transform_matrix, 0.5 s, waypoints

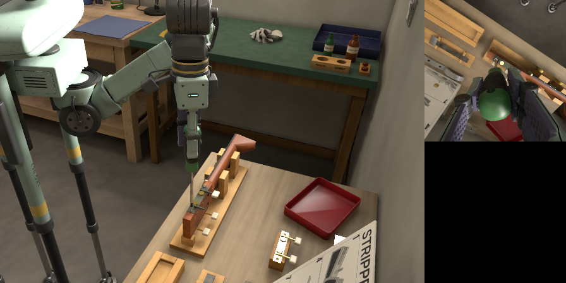R 563 -300 276, 1 -5 -100, -22 97 -5, 33. Base. Camera 626 -892 689, -3 82 -57, 100 5 3
matrix: -0.975 -0.221 0.009 0.563 -0.222 0.974 -0.046 -0.300 0.002 -0.046 -0.999 0.276; gripper: 0.033
base: 0.000 0.000 0.000

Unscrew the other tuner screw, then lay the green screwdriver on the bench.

matrix: -0.159 -0.987 0.007 0.565 -0.987 0.158 -0.042 -0.300 0.040 -0.014 -0.999 0.273; gripper: 0.023
